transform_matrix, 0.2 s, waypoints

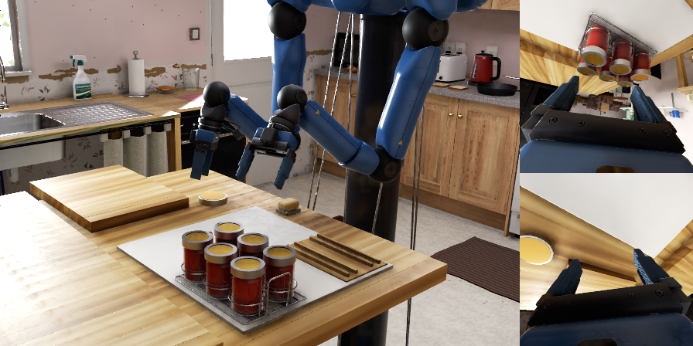R 399 -273 147, 27 -5 -96, 84 50 21, 94. L 512 27 222, 67 8 -73, -12 99 0, 94. Base. Camera 1599 868 669, -75 -58 -30, -62 79 1
right matrix: -0.475 0.839 0.266 0.399 0.862 0.505 -0.050 -0.273 -0.177 0.206 -0.963 0.147; gripper: 0.094
left matrix: -0.728 -0.124 0.674 0.512 -0.091 0.992 0.084 0.027 -0.679 0.000 -0.734 0.222; gripper: 0.094
base: 0.000 0.000 0.000

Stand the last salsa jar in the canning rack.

done
